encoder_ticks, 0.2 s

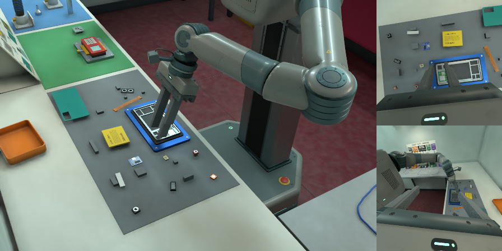R joints 50 34 -15 117 -61 89 -10, 468 -100 342, -21 91 -37, 96 11 -27, 128. L joints 68 56 -77 130 -123 87 72, 549 265 49, 36 0 -93, 0 -100 1, 34. Torso joints 660. Base. Camera 934 1023 754, -41 -66 -63, -86 50 4
2622,2431,1878,3378,1352,3056,1936,128,2819,2684,1170,3523,648,3033,2869,34,660,0,0,2048

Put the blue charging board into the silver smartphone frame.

2623,2431,1877,3378,1353,3056,1937,128,2847,2680,1171,3406,682,2985,2769,34,659,0,0,2048
